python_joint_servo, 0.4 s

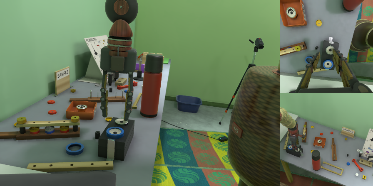R joints -2 29 25 98 0 28 -88, 577 17 99, 0 0 -100, -100 1 0, 49. Torso joints 183. Camera 542 586 350, -5 -95 -32, -100 2 8
arm.servo_j([-0.029, 0.503, 0.440, 1.708, 0.006, 0.484, -1.534])
arm.gripper.move(0.049)
torso.move(0.183)

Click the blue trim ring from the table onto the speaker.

arm.servo_j([-0.099, 0.652, 0.361, 1.491, 0.005, 0.632, -1.464])
arm.gripper.move(0.061)
